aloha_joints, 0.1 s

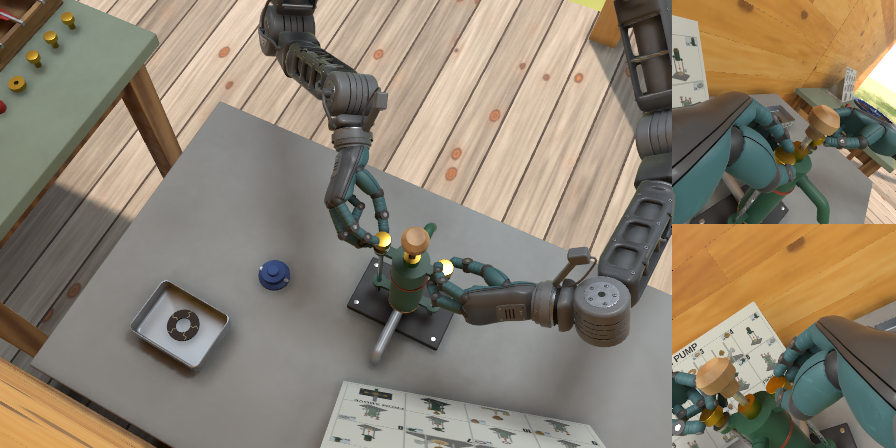R joints 15 12 -36 120 -4 -58 97, 547 27 234, 42 79 -45, 88 -47 1, 13, tips 12 40 121, 24 66 125, 8 70 125, -10 43 55. L joints 46 36 -35 72 115 -78 -3, 567 148 233, -55 -70 -46, -78 63 -2, 17, tips 14 -39 123, 24 -66 124, 5 -76 125, -10 -43 56. Torso joints 332. Base. Camera 984 139 1174, -41 -17 -90, -34 94 -3
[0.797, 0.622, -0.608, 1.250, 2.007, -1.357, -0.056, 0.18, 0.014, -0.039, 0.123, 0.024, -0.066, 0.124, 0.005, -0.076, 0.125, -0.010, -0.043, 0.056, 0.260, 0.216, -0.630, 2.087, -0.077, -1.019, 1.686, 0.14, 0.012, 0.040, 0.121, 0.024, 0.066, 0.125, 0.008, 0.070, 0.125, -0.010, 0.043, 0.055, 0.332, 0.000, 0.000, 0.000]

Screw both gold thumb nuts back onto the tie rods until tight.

[0.801, 0.620, -0.614, 1.249, 2.005, -1.363, -0.052, 0.24, 0.014, -0.035, 0.123, 0.024, -0.071, 0.124, 0.004, -0.080, 0.125, -0.010, -0.042, 0.056, 0.264, 0.207, -0.632, 2.073, -0.083, -1.019, 1.689, 0.20, 0.012, 0.036, 0.121, 0.024, 0.071, 0.125, 0.008, 0.074, 0.125, -0.010, 0.043, 0.055, 0.332, 0.000, 0.000, 0.000]
